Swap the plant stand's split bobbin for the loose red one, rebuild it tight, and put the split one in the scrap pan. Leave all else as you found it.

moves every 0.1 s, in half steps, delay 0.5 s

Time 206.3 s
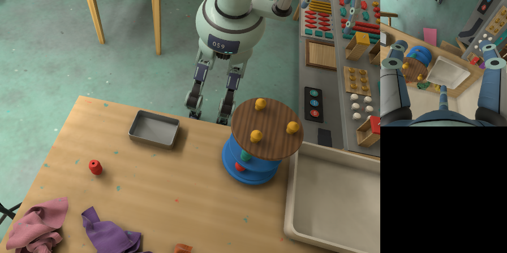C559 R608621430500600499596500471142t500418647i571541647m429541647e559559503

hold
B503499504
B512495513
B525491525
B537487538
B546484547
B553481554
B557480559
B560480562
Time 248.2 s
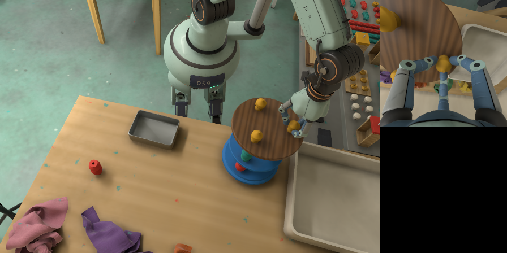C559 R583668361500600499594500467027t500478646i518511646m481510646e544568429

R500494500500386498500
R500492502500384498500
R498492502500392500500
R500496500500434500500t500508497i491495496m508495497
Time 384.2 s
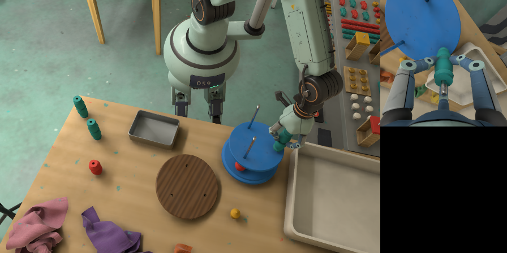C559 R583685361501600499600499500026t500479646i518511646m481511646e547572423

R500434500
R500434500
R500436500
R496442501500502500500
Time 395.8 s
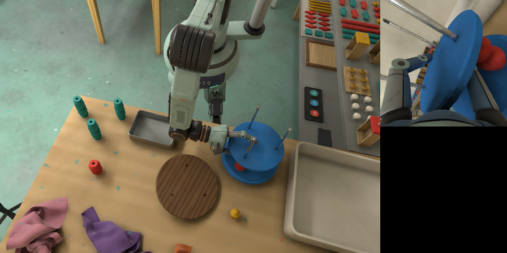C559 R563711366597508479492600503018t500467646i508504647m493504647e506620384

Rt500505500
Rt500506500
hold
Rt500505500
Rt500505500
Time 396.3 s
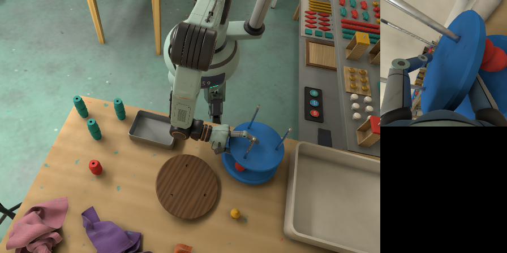C559 R563711366597509478492600503016t500469647i507504648m493504648e506620384

Rt500505500
Rt500505500
Rt500509496i488493493m513492491
Rt500525485i469482473m532480470
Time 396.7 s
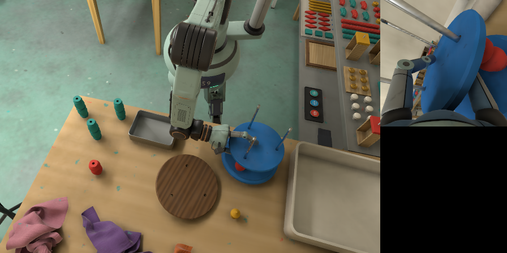C559 R563711366597509478492600503011t500475647i508504647m494504648e506620384

Rt500538472i458476449m543474445
Rt500540468i457476442m544474438
hold
Rt500539470
Rt500538470
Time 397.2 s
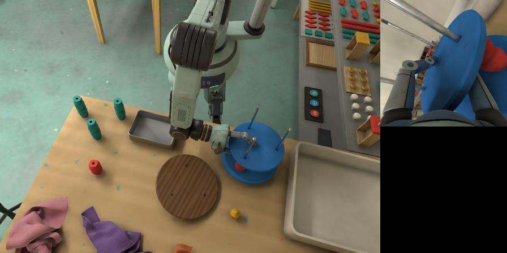C559 R563711366597509478492600503005t500481646i506503646m496503647e506620384

hold
R500498500
R500482500
R500464500
R500448500t500537471
R500442498i457475443
R500440498
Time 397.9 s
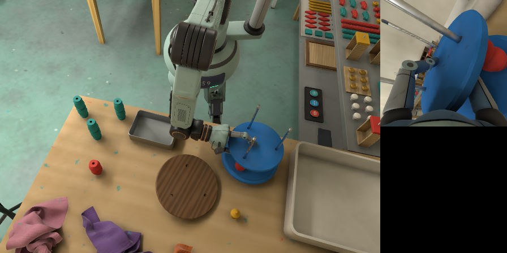C559 R563711366597509478492600503003t500482645i505503645m497503646e506619384

R498442500
R498442500
R500440498
R500442498
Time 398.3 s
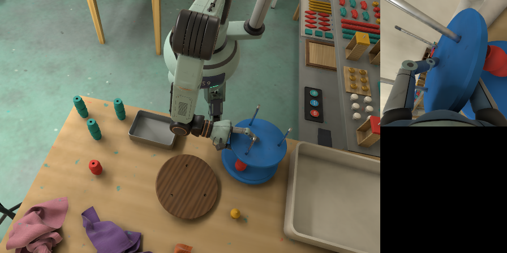C559 R563701366597509478491600503003t500483644i506503646m497504646e508609388

R500442500
R500442500
R500442498
R500452498
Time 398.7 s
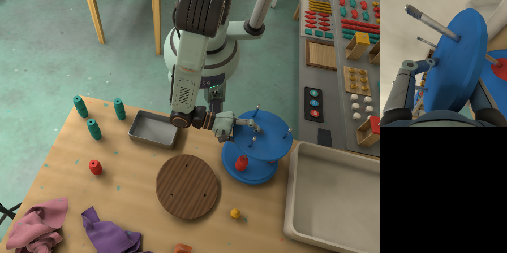C559 R563688366597509478491600503003t500483644i506503646m497504646e509598394

R500464500
R498480500
R500494500
R500498500
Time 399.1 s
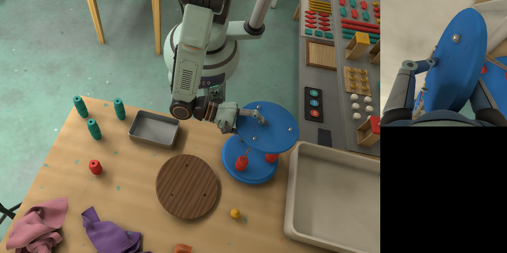C559 R563677366597509478491600503003t500483644i506503646m497504646e511589400

hold
R498496502
R491486505
R478474511500502500500
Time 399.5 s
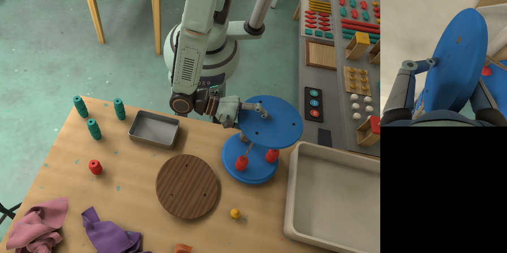C559 R563671366597509478492600503003t500483644i506503646m497504646e512583406

R450468523500506500500
R423472534500510500500
R408480536500516500500
R405488533502520498500
R399494528502524498500
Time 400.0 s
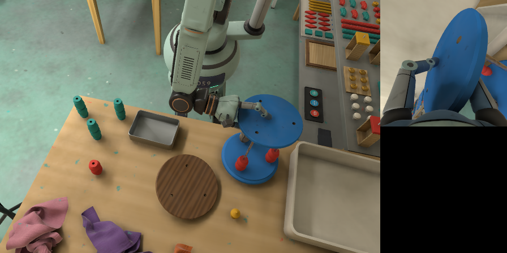C559 R562669367597509478492600503003t500483644i506503646m497504646e511581409

R397498526500528500500
R398502524500532500500
R400504523502532500500
R400506521502534500500
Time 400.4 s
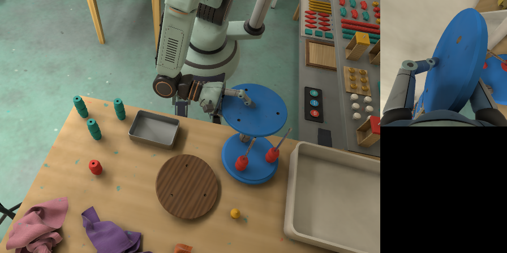C559 R545664373594509468492600504003t500483644i506503646m497504646e502576417

R398510520500534498500
R398512520500534498500
R401514519502534500500
R403516519502534500500
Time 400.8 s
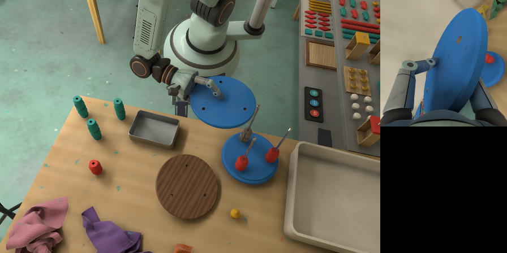C559 R523664378585509449493600506003t500483644i506503646m497504646e491575425

R400518523502534500500
R402520523502534500500
R402522523502534500500
R406524525500532500500
